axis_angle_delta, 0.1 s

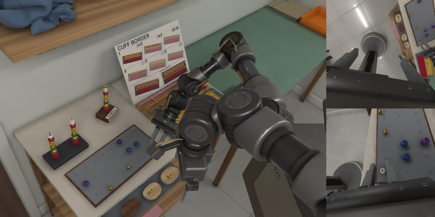R 385 -432 55, 44 56 -70, 79 -62 0, 25. L 383 -56 446, 0 0 -100, 0 -100 0, 110. Base. Camera 536 291 1060, -15 -67 -73, -99 9 12

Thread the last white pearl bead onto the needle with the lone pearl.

right position: 0.0 0.0 0.0; rotation: -0.51 0.49 -0.71 0.1
left position: 0.0 0.0 0.0
base: 0.0 0.0 0.0
